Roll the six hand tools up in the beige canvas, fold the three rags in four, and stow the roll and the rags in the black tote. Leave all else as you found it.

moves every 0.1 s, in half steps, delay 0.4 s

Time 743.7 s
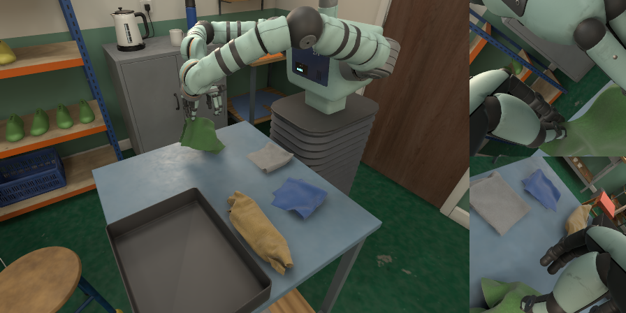C537 R477603455497600505553505415039t513514604i517565605m504565605e464565543 L459604444497600504553505415000t512469605i518459605m505459605e537531417

R503478521498504499500 L504482498503496502500e505502489
R503470530497506501500 L504478498503494502500e508502484
R501468536496508500500 L505476496503492502500
R499468539495510497500 L503472495505488503500
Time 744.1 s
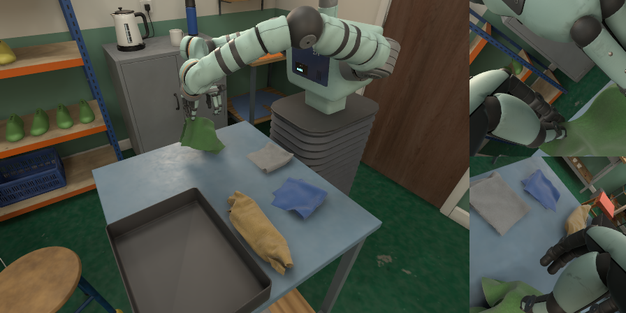C537 R477602456498600504553505415039t513514604i517565605m504565605e466577541 L459604444497600504553505415000t512469605i518459605m505459605e537531417

R495474542495514497500 L503472499507486507500
R490484543495518497500 L503472499508484510500
R481492542492520497500 L503474502510480511500
R475500544492522497500 L502476504510476514500
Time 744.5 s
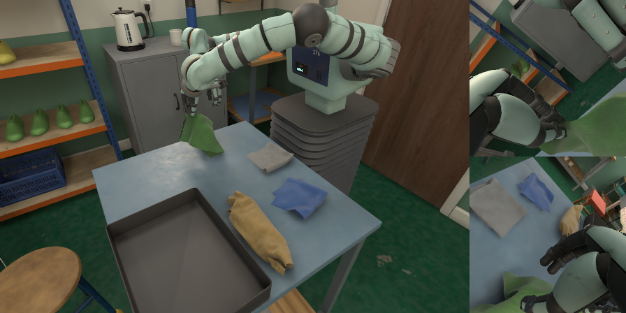C537 R476597462499600501548502412039t513514604i517565605m504565605e466577548 L459599443495600507558509419000t512469605i518459605m505459605e540529414

R474506543492524497500 L501476506512476515500
R472508541494526499500 L500476507512476515500
R472510541493526500500 L501478506512474515500
R472510541491526499500 L501478506513474517500
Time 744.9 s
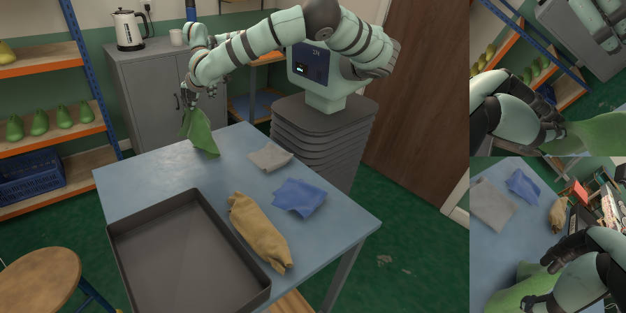C537 R473594472501600495535496406039t513514604i517565605m504565605e467578560 L459594443486598512567518429000t512469605i518459605m505459605e544525410

R472510541492526497500 L500478507511474516500
R471510539494526499500 L500476507510474514500
R472510534494524499500 L501478506510474511500
R473512528496524500500 L501482506506472509500
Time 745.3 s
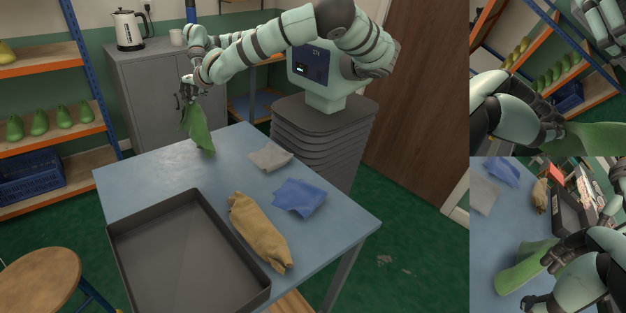C537 R466597481500599489516489402039t513514604i517565605m504565605e472581573 L458589445472595517577533445000t513469605i518459605m505460605e549523405

R473516521497524501500 L499482509504470505500
R474516515499522502500e512522507 L498484511503470499500
R475516510499522502500e509524501 L497486508500468496500
R474518508500522500500e506518499 L499486509499468494500
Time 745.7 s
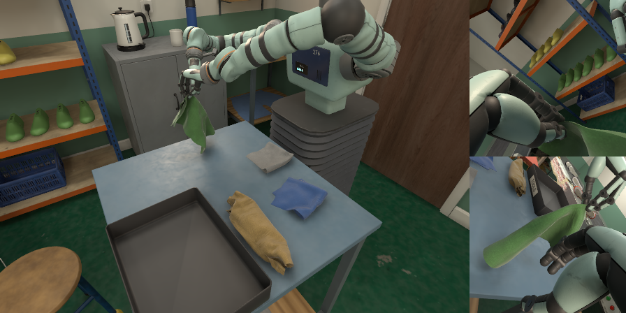C537 R459600489499599484496484401039t513514604i517565605m504565605e478583584 L457585446460590517583544464000t513469605i518459605m505460605e553524400

R475518506500520500500 L499486509498468496500e487468551
R475518506500520500500 L500486507499468494500
R476518504502520501500 L499488506498470492500
R478518505501520503500 L497490505500472488500
